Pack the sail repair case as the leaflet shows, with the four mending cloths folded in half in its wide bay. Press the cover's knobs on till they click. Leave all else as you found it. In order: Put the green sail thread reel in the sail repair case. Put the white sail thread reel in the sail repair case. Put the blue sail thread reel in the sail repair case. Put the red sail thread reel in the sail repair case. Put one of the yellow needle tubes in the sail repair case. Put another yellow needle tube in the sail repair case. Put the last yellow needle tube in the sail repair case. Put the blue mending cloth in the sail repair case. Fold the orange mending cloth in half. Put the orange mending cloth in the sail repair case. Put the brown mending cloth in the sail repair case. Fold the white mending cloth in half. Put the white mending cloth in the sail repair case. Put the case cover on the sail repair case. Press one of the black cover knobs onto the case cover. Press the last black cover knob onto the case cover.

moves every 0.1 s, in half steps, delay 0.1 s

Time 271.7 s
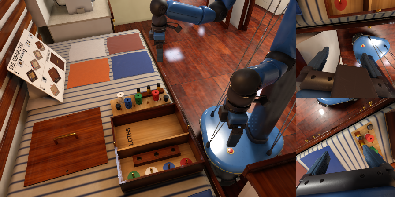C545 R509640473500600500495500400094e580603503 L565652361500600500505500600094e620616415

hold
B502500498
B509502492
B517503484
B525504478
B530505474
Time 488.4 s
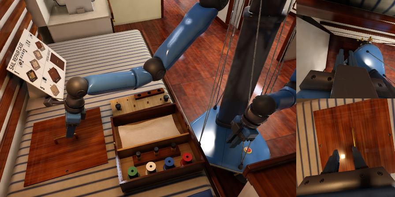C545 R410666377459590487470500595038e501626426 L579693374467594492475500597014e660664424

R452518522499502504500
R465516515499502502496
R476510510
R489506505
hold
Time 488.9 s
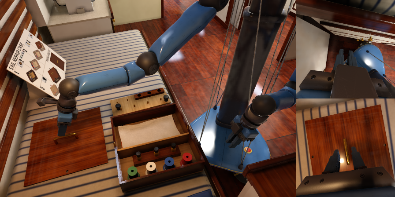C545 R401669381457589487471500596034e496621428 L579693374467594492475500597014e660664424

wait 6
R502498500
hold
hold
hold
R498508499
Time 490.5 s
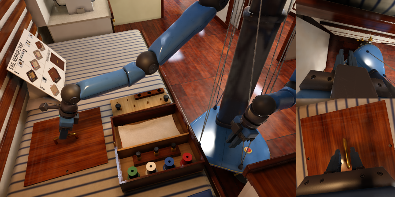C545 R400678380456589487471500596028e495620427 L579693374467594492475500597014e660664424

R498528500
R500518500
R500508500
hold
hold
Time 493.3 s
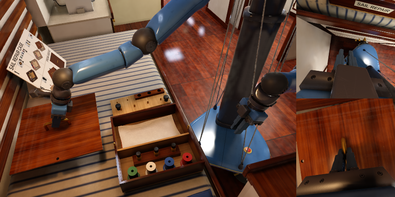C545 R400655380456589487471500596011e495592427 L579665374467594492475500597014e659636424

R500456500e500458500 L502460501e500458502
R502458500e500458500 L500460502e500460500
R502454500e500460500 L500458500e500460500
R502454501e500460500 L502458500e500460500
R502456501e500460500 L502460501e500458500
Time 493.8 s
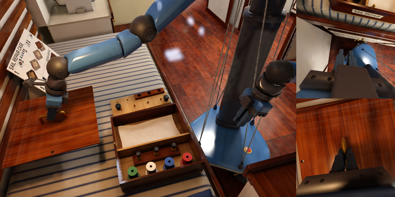C545 R400643380456589487471500596011e495580427 L579654374467594492475500597014e659625424

R502456501e500460500 L502460501e500458500
R502454500e500458500 L502458501e500458500
R502456500e500458500 L502460500e500458500
R500462500e498456500 L500466500e502458501
R500472502e498464500 L500476500e502466501
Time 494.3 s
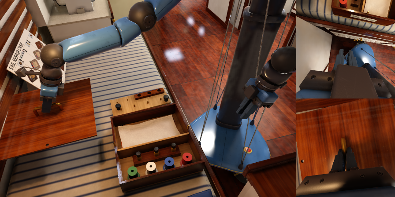C545 R400633380456589487471500596011e495568427 L579643374467594492475500597014e660613424

R502482501e498480500 L500486502e502482501
Re500494500 Le500496500
R502496500
L502498500
R500494500
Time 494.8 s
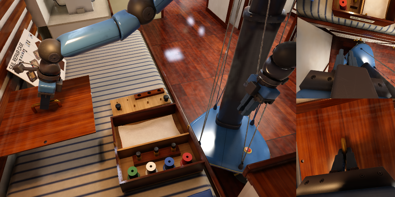C545 R400631380456589487471500596011e495566427 L579641374467594492475500597014e660611424

hold
R509496502500504500500
R523502503500508500500
R539510501500516500500
R554514501500524500500
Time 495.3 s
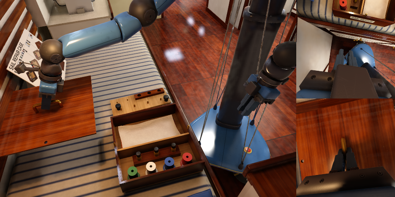C545 R403632381456589489476500597011e499572427 L579641374467594492475500597014e660611424

R565518503500526500500
R566518502500526500500
R564518501500528500500
R562518501500528500500
R562518501500528500500
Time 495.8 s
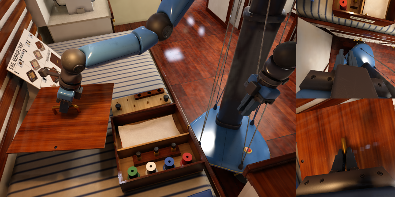C545 R420637381455589501503500600011e512585427 L580641374467594492475500597014e660611424

R560516500500528500500
R557514498500528500500
R557514498500526500500
R555512497500526500500
R555512497500528500500
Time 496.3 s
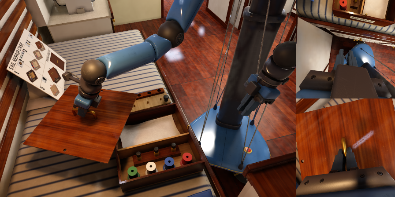C545 R436643381456589513529500596011e521591426 L579641374467594492475500597014e660611424

R552512493500528500500
R552512493500528500500
R552512493500528500500
R554512493500526500500
R554510493500526500500
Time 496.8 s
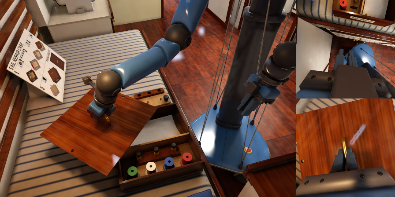C545 R450647379462589525555500584011e527592424 L579641374467594492475500597014e660611424

R556510494500528500500
R558508492500528500500
R560508493500528500500
R562506493500526500500
R566506492500526498500
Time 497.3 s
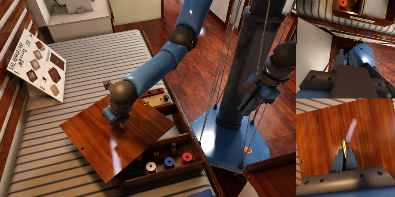C545 R466651377470589534576501565011e532593421 L580641374467594492475500597014e660611424

R568504492500528498500
R570504493500528500500
R570506493500528500500
R570506491502528500500
R566506492502526500500
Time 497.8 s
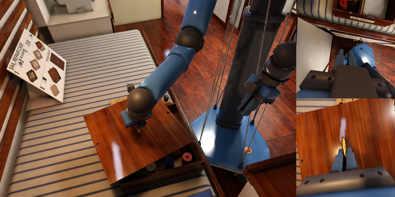C545 R484653375480589541591500542011e537594419 L580641374467594492475500597014e660611424

R556508494500522500500
R544508495500518500500
R532506496500514500500
R518502498500508500500
R508500500
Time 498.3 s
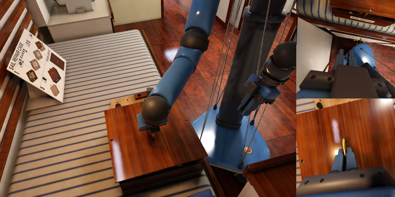C545 R497656373488589544597500525011e540594418 L580641374467594492475500597014e660611424

hold
hold
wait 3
R500502500500502500500
R500506500
R500506500
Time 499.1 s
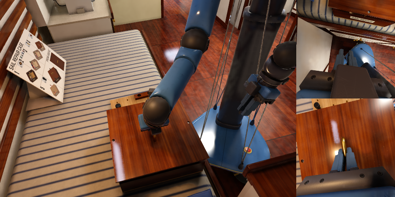C545 R497657373489589544597500524011e540594418 L580641374467594492475500597014e660611424

R500504500
R502506500
R502506500
R500504500
R500504502
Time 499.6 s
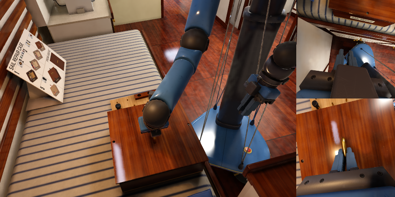C545 R497659373489589544597500524011e539594417 L580641374467594492475500597014e660611424

R500506502
R502506501
R502506500
R500506500
R500504500
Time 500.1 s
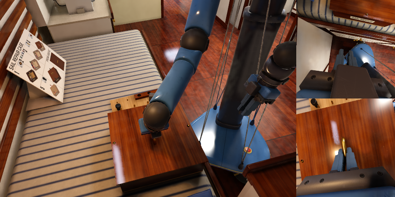C545 R497662373489589544597500524011e539593417 L580641374467594492475500597014e660611424

R500502500
R502502500
R502504501
R500502502
R500502500
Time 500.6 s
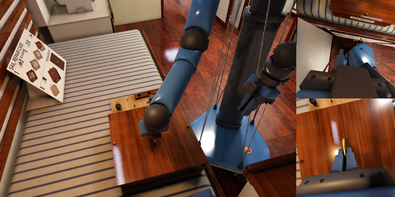C545 R497664373489589544597500524011e539593417 L580641374467594492475500597014e660611424

R500502500
R500496500
hold
hold
hold
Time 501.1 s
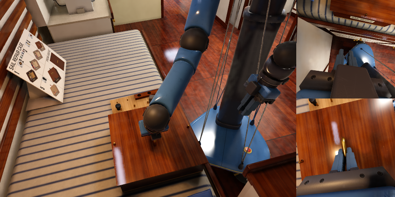C545 R497664373489589544597500524011e539593417 L580641374467594492475500597014e660611424

R502496501
hold
R500500500500500500523
R500500500
hold
hold
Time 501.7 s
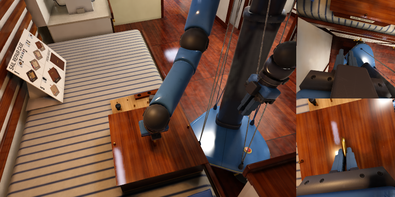C545 R497664373489589544597500524015e539593417 L580641374467594492475500597014e660611424

hold
hold
hold
R503488495
R505472488
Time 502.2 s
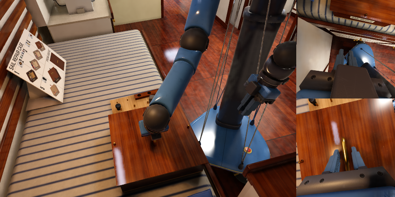C545 R498663373489589544597500524034e539593416 L580641374467594492475500597014e660611424

R501458487498496499500
R492450494493492498503
R473460515489490497500
R452478541486486495500
R442492556484484494500
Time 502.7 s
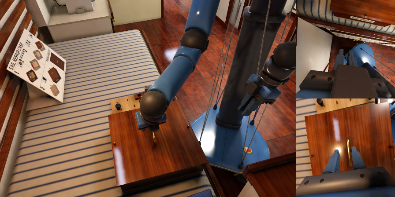C545 R492653375488593536595500532037e539597423 L580641374467594492475500597014e660611424

R438496558484486494500
R441498560486486495500
R445500561488486495500
R449502562488484495500
R450502564490484494503
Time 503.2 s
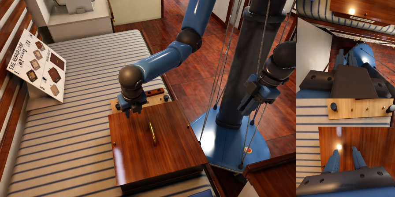C545 R477653391490597521589499545037e537602437 L580641374467594492475500597014e660611424

R450504566490486494500
R453506567490486494500
R455510569490484494500
R455510569488484495500
R457512568488484493500
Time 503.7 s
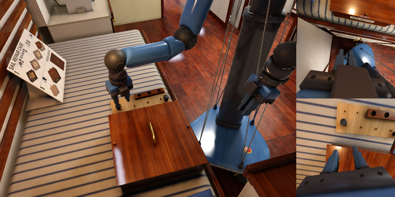C545 R463655410494599510582499558040e534604447 L580641374467594492475500597014e660611424

R461514567490484492500
R466522562490484494500
R472528554490486494500
R481530540495490495500
R489526523497492497500
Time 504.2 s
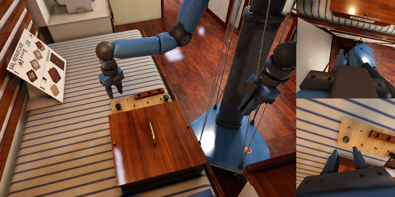C545 R455661425500600501573500568040e530604453 L580641374467594492475500597014e660611424

R495516512
hold
hold
hold
R502506500e502508500 L500506500e500506500
R502522500e502522500 L500520500e500520500
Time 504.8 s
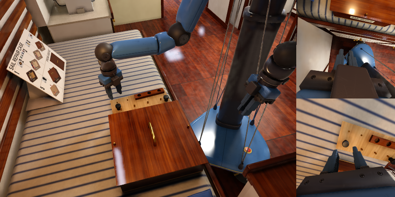C545 R454664427500600500572500569040e530604453 L580641374467594492475500597014e660611424

R500534500e500536500 L500534500e500534500
R500534500e500538500 L500536500e500538500
R500524500e500528500 L500524500e500528500
R500510500 L500508500
hold
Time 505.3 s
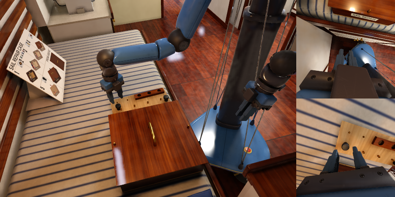C545 R454671427500600500572500569040e530612453 L580648374467594492475500597014e660619424

hold
hold
hold
R502508500
R502518500500500500497
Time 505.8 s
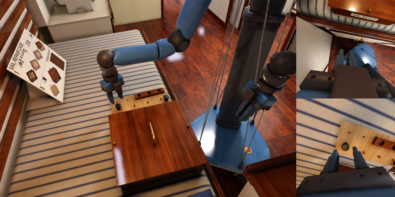C545 R454672427500600500572500569040e530611453 L580648374467594492475500597014e660619424

R501530498
R501538498
R501540498499500502500
R502538500
R502530500
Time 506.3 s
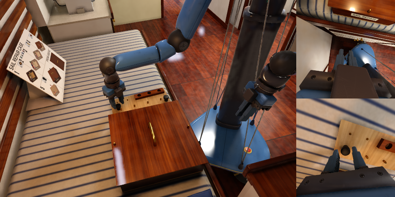C545 R455682426500600500572500569037e530611453 L580648374467594492475500597014e660619424

R500518500
hold
R500502500
hold
hold
hold
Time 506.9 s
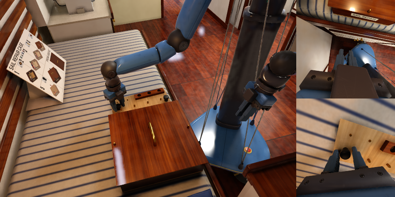C545 R455684426499600500572501569037e529611453 L580648374467594492475500597014e660619424

hold
R500498502
R499498502
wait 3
R500500500500500500463
hold
hold
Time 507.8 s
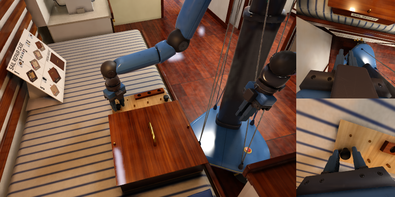C545 R455684426499600500572501569030e529611453 L580648374467594492475500597014e660619424

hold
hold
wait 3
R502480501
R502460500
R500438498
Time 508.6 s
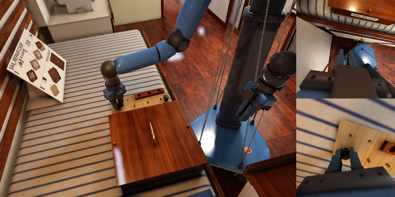C545 R455681427499600500572501569025e530612453 L580648374467594492475500597014e660619424

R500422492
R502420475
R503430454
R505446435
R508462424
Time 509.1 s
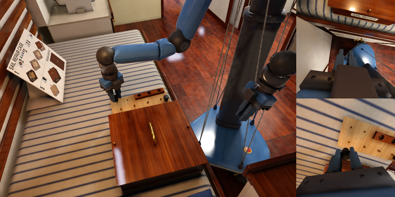C545 R455662419499600500572501569008e529610450 L580648374467594492475500597014e660619424

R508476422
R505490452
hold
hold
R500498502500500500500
